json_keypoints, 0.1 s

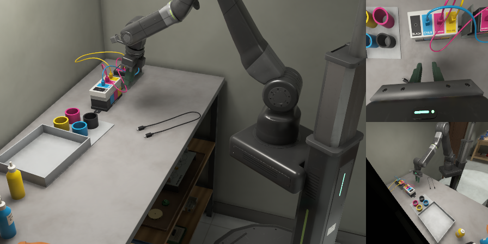R 608 230 974, 20 11 -97, 49 -87 0, 26. Base. Camera -735 1158 1810, 63 -57 -53, -67 -75 1
{"arm": {"points": [584.5, 217.1, 1090.7, 596.8, 250.4, 973.8, 619.3, 210.4, 973.7]}, "base": [0.0, 0.0, 0.000]}

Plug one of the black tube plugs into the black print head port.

{"arm": {"points": [591.7, 229.0, 1096.0, 577.6, 247.0, 976.0, 597.7, 205.8, 976.2]}}
